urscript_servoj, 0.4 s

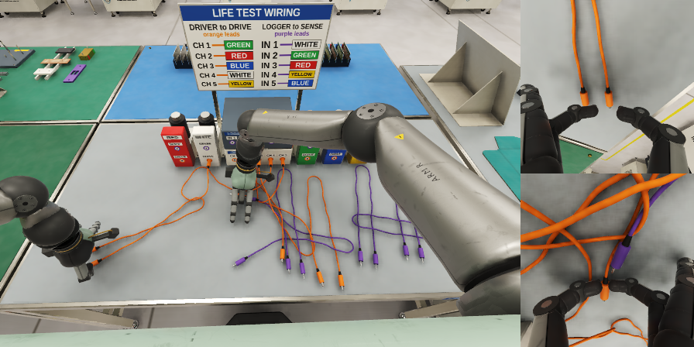R joints 80 -1 -112 58 -58 14 -30, 551 58 2, -11 20 -97, -99 -4 11, 7, tips 0 -16 128, 23 98 133, 0 9 130, -23 98 133. L joints 92 78 -124 120 -69 -27 151, 340 463 37, 1 23 -97, -93 -34 -9, 23, tips 0 22 129, 23 -99 132, 0 -20 130, -23 -102 129. Torso joints 780. Base. Head -2 53. Camera 129 0 698, 60 -2 -80, -3 -100 0
servoj([1.3932, -0.0100, -1.9630, 1.0103, -1.0181, 0.2429, -0.5169]) # right
rq_move(241) # right
set_thumb([0.000, -0.016, 0.128]) # right
set_index([0.023, 0.098, 0.133]) # right
set_middle([0.000, 0.009, 0.130]) # right
set_ring([-0.023, 0.098, 0.133]) # right
servoj([1.5971, 1.3690, -2.1675, 2.0978, -1.2069, -0.4627, 2.6413]) # left
rq_move(208) # left
set_thumb([0.000, 0.022, 0.129]) # left
set_index([0.023, -0.099, 0.132]) # left
set_middle([0.000, -0.020, 0.130]) # left
set_ring([-0.023, -0.102, 0.129]) # left
set_torso([0.780])
set_base([0.000, 0.000, 0.0000])
set_head([-0.0332, 0.9265])

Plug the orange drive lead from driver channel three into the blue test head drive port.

servoj([1.4256, 0.0130, -1.9385, 1.0646, -1.0483, 0.2424, -0.4951]) # right
rq_move(255) # right
set_thumb([0.000, -0.008, 0.125]) # right
set_index([0.023, 0.088, 0.140]) # right
set_middle([0.000, -0.003, 0.124]) # right
set_ring([-0.023, 0.088, 0.140]) # right
servoj([1.5976, 1.3699, -2.1675, 2.0991, -1.2074, -0.4633, 2.6416]) # left
rq_move(207) # left
set_index([0.023, -0.104, 0.127]) # left
set_ring([-0.023, -0.102, 0.130]) # left
set_base([0.000, 0.000, -0.0001])
